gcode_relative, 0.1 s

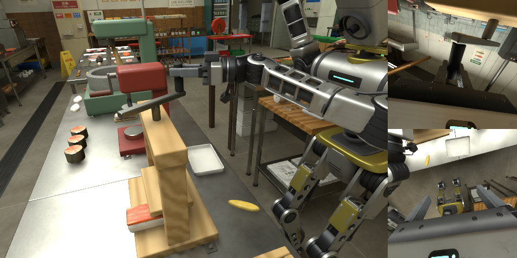R 383 -125 1337, 0 0 -100, 0 -100 0, 110. L 652 -43 1250, 92 -39 0, 39 92 0, 24. Camera 792 546 1397, -26 -84 -47, -95 32 -3

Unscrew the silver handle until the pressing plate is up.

T2 G91 G1 X16.2 Y-9.7 Z0.0 A0.1 B0.0 C-0.2 S19.8
